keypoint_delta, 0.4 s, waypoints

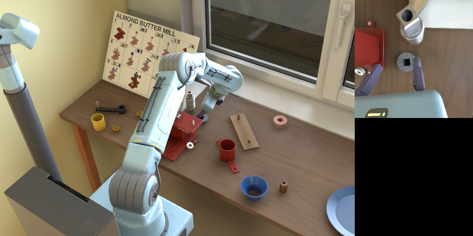R 16 1232 1380, -54 82 20, 35 -1 94, 72. Camera 1295, -5 68 73, 100 7 0

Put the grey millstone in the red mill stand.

R500542502501500500501500500
